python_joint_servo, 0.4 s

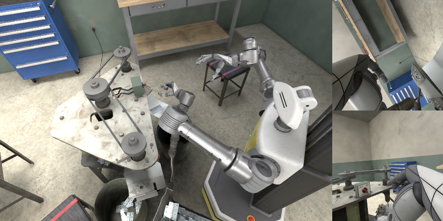R joints 50 76 6 139 -110 78 -88, 470 -180 984, 49 62 -61, 87 -25 43, 104, tips 9 -10 133, 25 112 135, 7 113 135, -11 113 131. L joints 106 20 -116 93 7 -61 48, 743 -140 756, 93 29 -21, -29 96 6, 37, tips 13 -14 127, 17 -89 131, 7 -47 80, -11 -44 71. Torso joints 397. Camera 238 599 1634, 34 -53 -78, -87 -49 -5
right.servo_j([0.881, 1.320, 0.111, 2.430, -1.928, 1.363, -1.540])
right.gripper.move(0.104)
right.move_thumb(0.009, -0.010, 0.133)
right.move_index(0.025, 0.112, 0.135)
right.move_middle(0.007, 0.113, 0.135)
right.move_ring(-0.011, 0.113, 0.131)
left.servo_j([1.843, 0.342, -2.032, 1.627, 0.127, -1.071, 0.831])
left.gripper.move(0.037)
left.move_thumb(0.013, -0.014, 0.127)
left.move_index(0.017, -0.089, 0.131)
left.move_middle(0.007, -0.047, 0.080)
left.move_ring(-0.011, -0.044, 0.071)
torso.move(0.397)

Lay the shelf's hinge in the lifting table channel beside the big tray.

right.servo_j([0.881, 1.319, 0.111, 2.430, -1.928, 1.362, -1.540])
left.servo_j([1.750, 0.164, -1.976, 1.423, 0.296, -1.273, 0.890])
left.gripper.move(0.034)
left.move_thumb(0.014, -0.017, 0.128)
left.move_index(0.016, -0.085, 0.131)
left.move_middle(0.006, -0.047, 0.080)
left.move_ring(-0.010, -0.044, 0.071)
